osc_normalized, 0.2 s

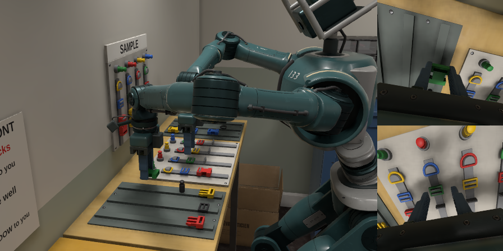R 418 30 52, 0 -1 -100, 1 -100 1, 45. L 492 227 53, 0 0 -100, 1 -100 0, 33. Base. Camera 170 1119 503, 21 -92 -32, -98 -22 -1

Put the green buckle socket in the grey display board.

[0.110, -0.211, 0.039, 0.000, 0.000, 0.000, 0.15, -0.102, -0.223, 0.038, 0.000, 0.000, 0.000, 0.60, 0.000, 0.000, 0.000]
